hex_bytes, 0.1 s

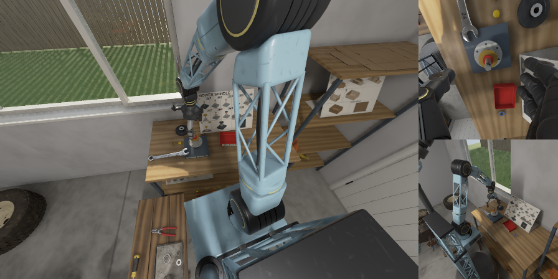R -95 622 565, 0 100 1, 12 -1 99, 120, tips 0 -73 176, 30 71 178, 0 71 178, -30 71 178. Camera 854, 0 80 60, 100 0 0

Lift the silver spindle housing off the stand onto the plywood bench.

80080080080080080037E80080E7FF8007D77FD8008008008007DF7FC
